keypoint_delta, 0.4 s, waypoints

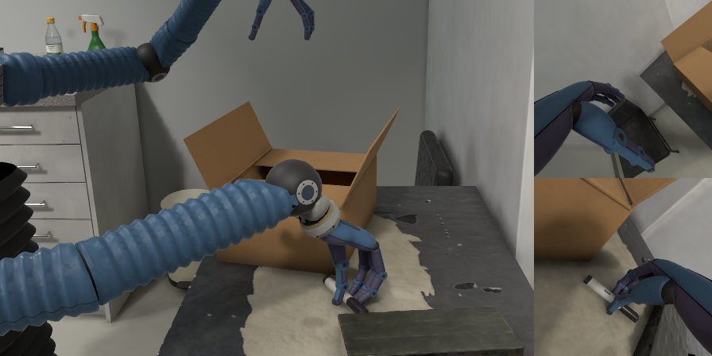R 112 542 967, 0 100 0, 93 0 37, 16, tips 15 23 144, 23 54 143, 6 54 143, -10 54 138. L 23 184 1640, 0 100 0, -99 0 12, 116, tips 15 27 139, 23 -111 142, 6 -111 142, -10 -112 137. Camera 556, -1 32 95, 100 4 0

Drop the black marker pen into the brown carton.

R500491500515501507485501495t501524499i498490495m500495497r500495498 L500500500500500500500500500
